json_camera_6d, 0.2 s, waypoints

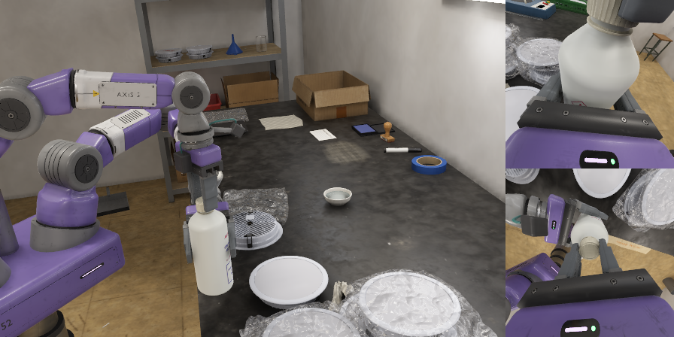R -98 65 969, 8 92 39, 61 26 -75, 35. L -87 174 998, 13 64 -76, -99 12 -7, 80. Camera 699, -8 -91 -40
{"right": {"position": [-0.098, 0.065, 0.969], "rotation": [0.786, -0.296, 0.542, 0.613, 0.261, -0.746], "gripper": 0.035}, "left": {"position": [-0.087, 0.174, 0.998], "rotation": [-0.042, -0.759, -0.649, -0.991, 0.115, -0.071], "gripper": 0.080}}

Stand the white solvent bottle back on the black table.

{"right": {"position": [-0.097, 0.065, 0.968], "rotation": [0.805, -0.288, 0.519, 0.588, 0.268, -0.764], "gripper": 0.026}, "left": {"position": [-0.086, 0.173, 0.998], "rotation": [-0.032, -0.762, -0.647, -0.987, 0.125, -0.098], "gripper": 0.074}}
